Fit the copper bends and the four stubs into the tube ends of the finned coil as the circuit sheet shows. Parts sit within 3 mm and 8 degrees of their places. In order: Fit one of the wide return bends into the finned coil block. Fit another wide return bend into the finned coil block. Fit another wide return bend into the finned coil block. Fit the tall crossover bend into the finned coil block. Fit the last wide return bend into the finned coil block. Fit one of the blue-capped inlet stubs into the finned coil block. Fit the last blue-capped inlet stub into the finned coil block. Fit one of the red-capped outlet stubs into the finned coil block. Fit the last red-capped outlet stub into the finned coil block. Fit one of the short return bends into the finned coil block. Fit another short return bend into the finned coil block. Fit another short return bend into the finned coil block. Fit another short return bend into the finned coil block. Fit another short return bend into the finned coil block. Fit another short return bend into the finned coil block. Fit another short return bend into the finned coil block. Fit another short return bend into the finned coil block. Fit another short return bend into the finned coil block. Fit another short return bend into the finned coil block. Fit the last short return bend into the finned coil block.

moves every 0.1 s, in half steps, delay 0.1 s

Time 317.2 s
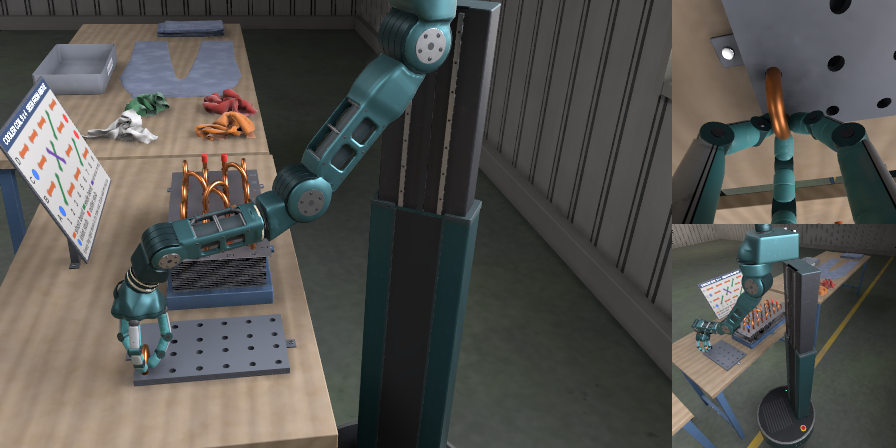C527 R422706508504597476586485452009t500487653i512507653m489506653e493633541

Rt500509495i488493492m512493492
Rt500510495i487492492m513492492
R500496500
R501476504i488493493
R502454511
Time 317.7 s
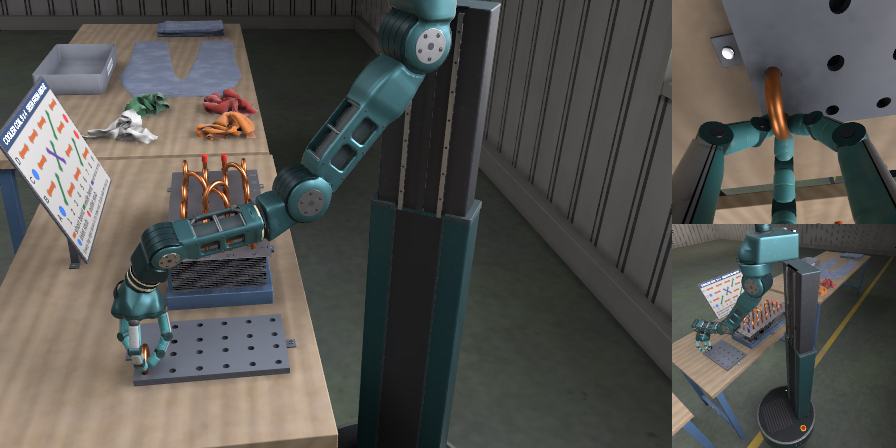C527 R422705508504597476586484452007t500488652i510506652m490506652e493633541

R504444535
R507442560500500500500
R509440577
R509440583
R509440587
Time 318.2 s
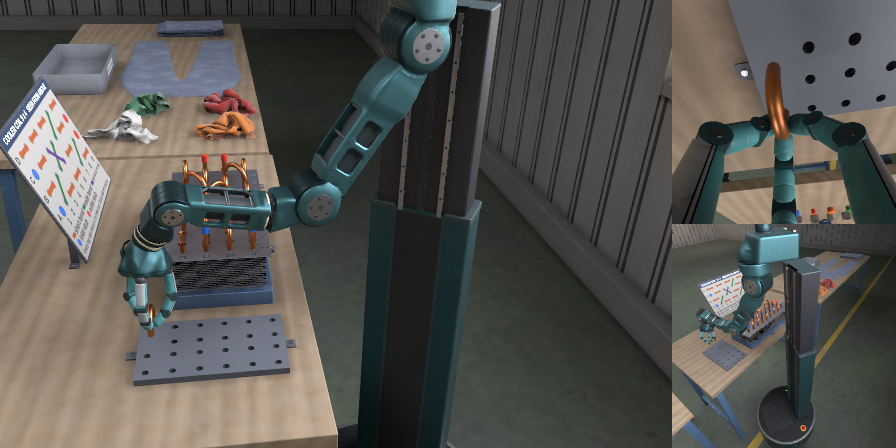C527 R423690522503597476586485452007t500488652i510506652m490505652e498639548

R509442587
R509442587
R509442587
R508446591
R509454595
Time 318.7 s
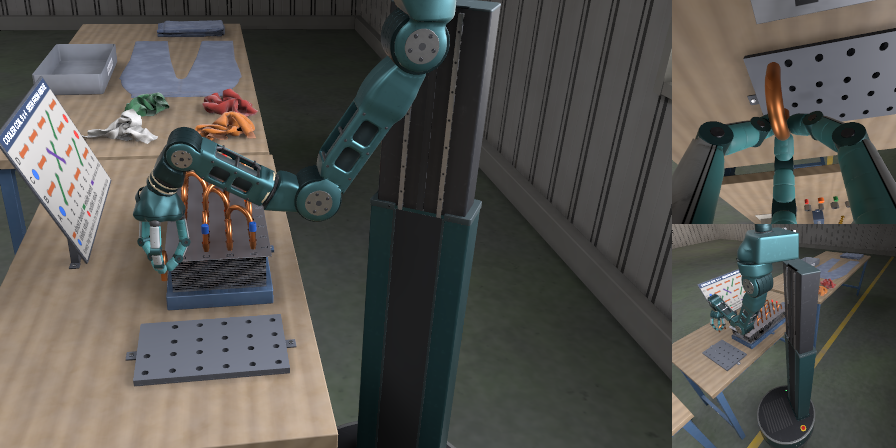C527 R425674546503597476586485452007t500488652i510506652m490505652e499641558

R510466591
R509480585
R507492572
R505500560
R504506545
